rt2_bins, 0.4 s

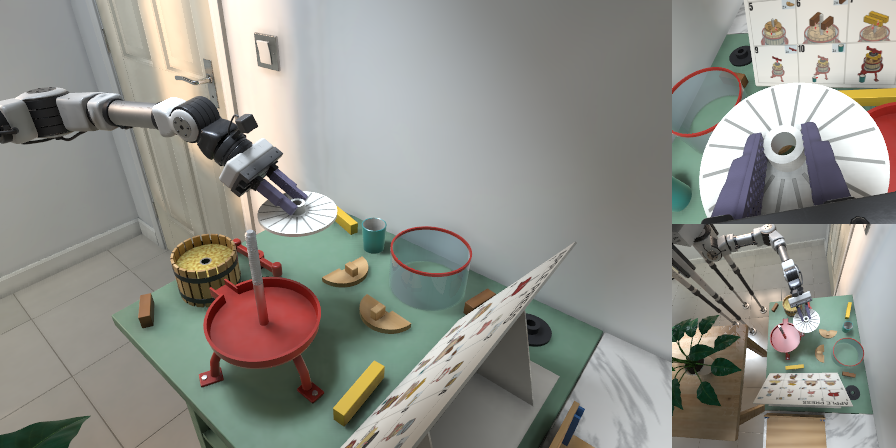R 913 -211 250, 54 -63 -56, -76 -64 0, 27. Base. Camera 701 -851 646, 34 76 -55, 90 -43 -2

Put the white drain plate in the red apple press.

0 111 93 174 128 128 107 213 128 128 128
